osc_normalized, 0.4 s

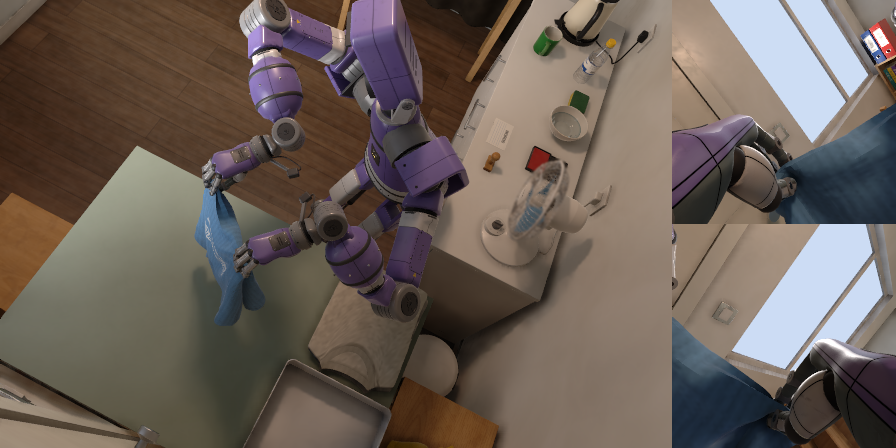R 538 26 1249, 50 0 -87, 87 0 50, 1, tips 18 33 124, 22 50 125, 4 48 126, -13 47 122. L 538 223 1249, 50 -1 -87, -87 0 -50, 0, tips 19 -44 122, 26 -60 126, 4 -59 126, -13 -53 122. Base. Camera 700 594 2426, -31 -29 -91, -89 42 16

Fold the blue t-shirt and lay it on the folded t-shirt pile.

[0.000, 0.000, 0.000, 0.000, 0.000, 0.000, 1.00, 0.000, 0.000, 0.000, 0.000, 0.000, 0.000, 0.000, 0.000, 0.000, 0.000, 0.000, 0.000, 0.000, 0.000, 0.000, 0.000, 0.000, 0.000, 1.00, 0.000, 0.000, 0.000, 0.000, 0.000, 0.000, 0.000, 0.000, 0.000, 0.000, 0.000, 0.000, -0.020, 0.000, 0.021]
